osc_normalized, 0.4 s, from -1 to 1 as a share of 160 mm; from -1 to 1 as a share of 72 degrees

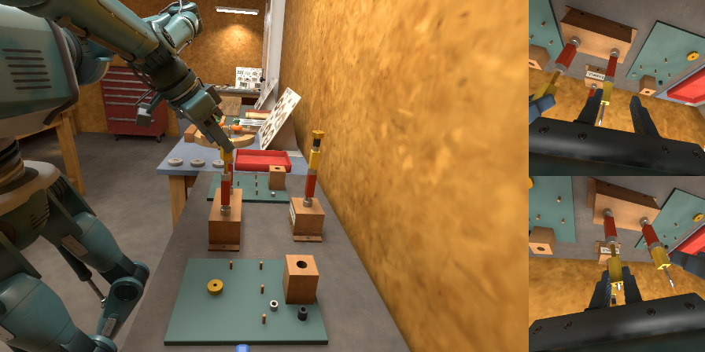R 469 -60 1038, 54 28 -80, -46 89 0, 19. L 429 58 1025, 61 3 -80, -4 100 0, 45. Base. Camera 507 -587 1203, 8 91 -40, 100 -6 7

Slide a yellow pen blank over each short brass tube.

[-0.001, 0.003, -0.101, -0.005, -0.001, -0.188, 0.77, -0.036, 0.228, 0.027, 0.000, 0.000, 0.000, 0.19, 0.000, 0.000, 0.000]
